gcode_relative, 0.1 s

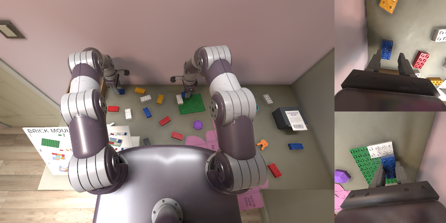R 534 -118 52, 0 0 -100, 99 17 0, 30. L 563 304 58, 1 0 -100, -100 3 -1, 46. Base. Head 0 63. Camera 8 1 846, 45 0 -89, 0 -100 0

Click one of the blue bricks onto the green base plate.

T1 G91 G1 X-0.9 Y-0.5 Z0.0 A0.0 B0.0 C0.0 S20.4
